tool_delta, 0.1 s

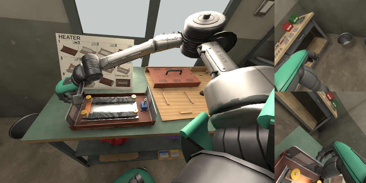R -248 351 281, -12 98 18, -99 -11 -4, 15, tips 15 32 124, 23 61 125, 7 62 126, -10 40 61, -22 39 56. L -524 281 -76, 0 100 -1, 92 -1 -40, 96, tips 15 12 123, 21 -106 124, 4 -106 125, -13 -107 122, -28 -104 102. Base. Head -35 37. Camera 447, 6 70 71, 100 -9 0

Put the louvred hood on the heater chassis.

R485487468500501502508t500494500i500506500m500505500r500498502l500500502 L500500500 B500500500
